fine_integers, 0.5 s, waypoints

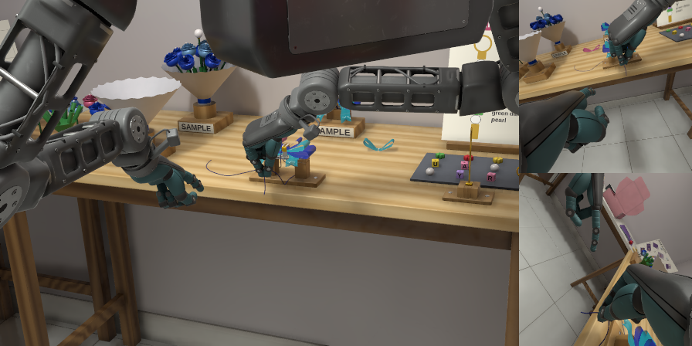R 432 -100 859, 33 -18 -93, 62 78 7, 0, tips 15 44 125, 17 53 126, 6 44 69, -10 41 60. L 358 97 832, -24 -19 -95, -81 57 9, 0, tips 30 -82 89, 28 -146 94, 5 -41 64, -10 -38 59. Base. Camera -772 504 1348, 84 -41 -34, -46 -89 -6
43228,-10040,85877,9339,25959,-810,0,1498,4373,12550,1676,5344,12620,644,4402,6882,-988,4107,6032,35794,9675,83237,13204,-25080,878,0,3025,-8169,8921,2774,-14555,9372,530,-4066,6426,-1009,-3752,5873,0,0,0

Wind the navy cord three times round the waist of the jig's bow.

43372,-10275,85892,9352,25948,-824,0,1594,5205,12348,1774,4611,12412,654,4448,6887,-987,4113,6107,35829,9570,83227,13203,-25083,886,50,3024,-8250,8840,2804,-14654,9296,535,-3998,6387,-1020,-3721,5932,19,-23,0
